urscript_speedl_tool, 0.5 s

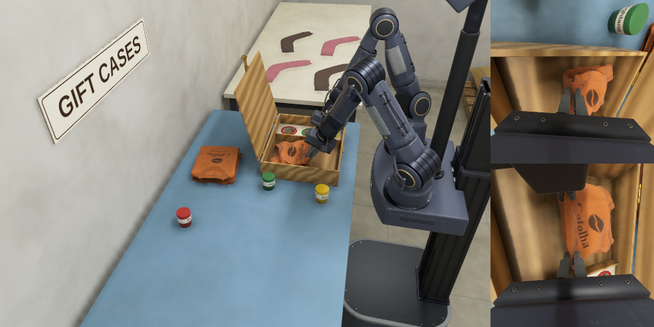R 240 1034 1485, -44 90 -3, -88 -42 23, 6. L 211 1033 1377, -37 90 24, -88 -42 23, 6. Base. Camera 1113, -3 61 79, 100 5 0

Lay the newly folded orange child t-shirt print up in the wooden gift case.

speedl(in_tool([-0.004, -0.079, 0.021, 0.04, 0.00, 0.01]), a=5) # right
rq_move(245) # right
speedl(in_tool([0.002, -0.079, 0.023, 0.04, 0.01, -0.01]), a=5) # left
rq_move(246) # left
set_base([0.000, 0.000, 0.000])
